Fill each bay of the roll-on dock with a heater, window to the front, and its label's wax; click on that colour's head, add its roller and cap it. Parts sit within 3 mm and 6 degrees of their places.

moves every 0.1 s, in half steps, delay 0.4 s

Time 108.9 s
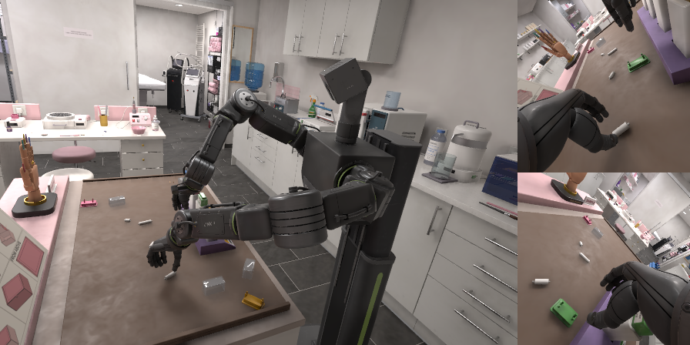C520 R451629468500600501441500581047t512509604i518569605m503569605r490569602l477571592e491545508 L455640422500600500584500445030t513482604i517439605m503439605r489439602l476437592e528564368

R502510502
hold
hold
hold
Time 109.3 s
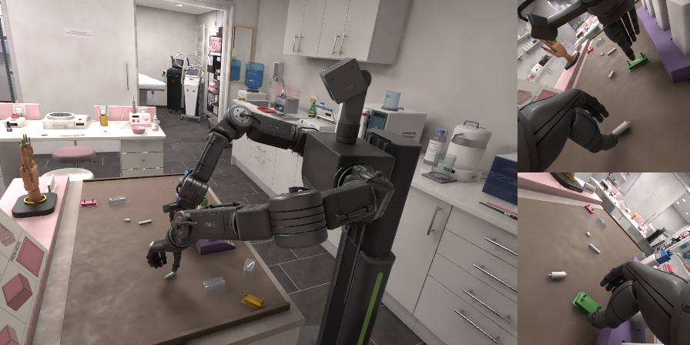C520 R450638465500600500445500583047t512509604i518569605m503569605r490569602l477571592e490554504 L455640422500600500584500445030t513482604i517439605m503439605r489439602l476437592e528564368

hold
hold
R501498504 L503498505
R501498506 L503498507
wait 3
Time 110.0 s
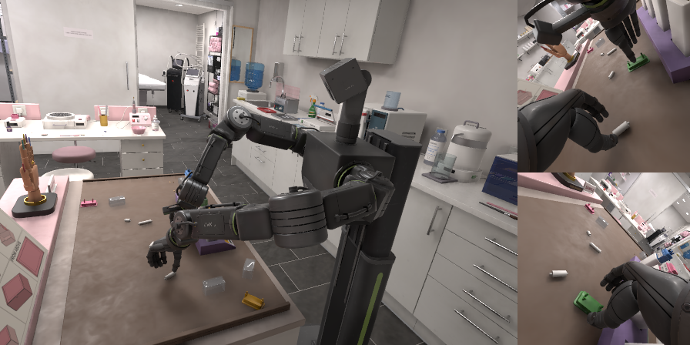C520 R450639465500600500445500583047t512509604i518569605m503569605r490569602l477571592e489554504 L455640422500600500584500445030t513482604i517439605m503439605r489439602l476437592e528564368

hold
R504510503 L503484495
R504522501498498500500 L506466483
R504536501e491536502 L510438461
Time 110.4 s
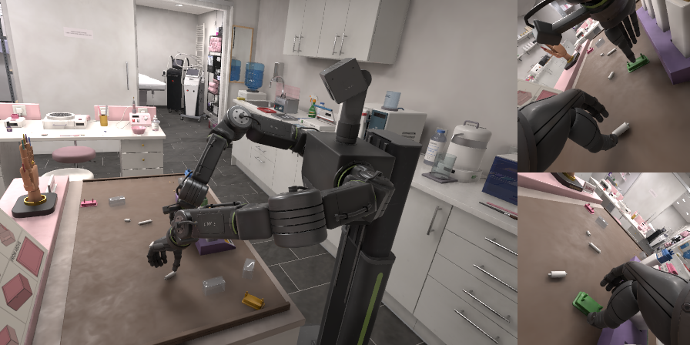C520 R450639466500600500445500583047t512509604i518569605m503569605r490569602l477571592e489554504 L455640423500600500584500445030t513482604i517439605m503439605r489439602l476437592e528564368

R504544501t500504500i500497500m500498500r500497500l500498500e490546500 L515414440
R504540503t500509500i500492500m500492500r500492500l500493500e491542502 L518396424
R504528503t500513500i500488500m500488500r500488500l500489500e494532499 L520388416
R502514502t500512500i500488500m500488500r500488500l500489500 L520388414
Rt500501500i500499500m501500500r500495500l500494500 L519388418
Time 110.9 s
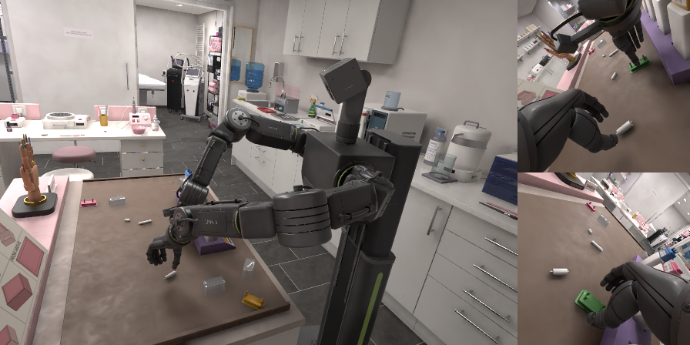C520 R450643466500600500444500583047t512509604i518569605m503569605r490569602l477571592e488558505 L456633419500600500584500445030t513482604i517439605m503439605r489439602l476437592e533561364

Rt501508498i500496499m500498499r500495500l500495500 L516396432
Rt500503500i500496500m500496500 L513406448
Ri500496500m500496500 L508436471
Rt500497500i500502500m500496500r499500500 L504464489
